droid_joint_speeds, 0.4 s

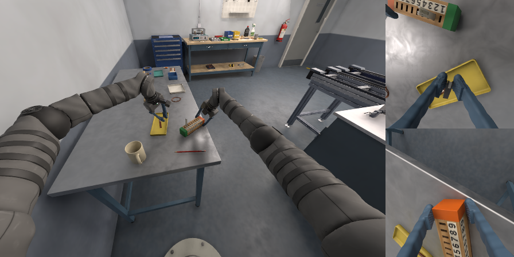R joints 71 3 -54 34 -142 79 44, 785 -42 32, 32 32 -89, -62 -64 -45, 58. L joints 87 33 -88 72 -121 85 -110, 709 188 108, 27 -14 -95, -77 56 -31, 12. Camera 103 1 583, 73 1 -68, 2 -100 0

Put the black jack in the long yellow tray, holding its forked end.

[0.00, 0.00, 0.00, 0.00, 0.00, 0.00, 0.00, 0.57, 0.06, 0.01, -0.27, 0.12, -0.23, -0.01, -0.38, 1.00]
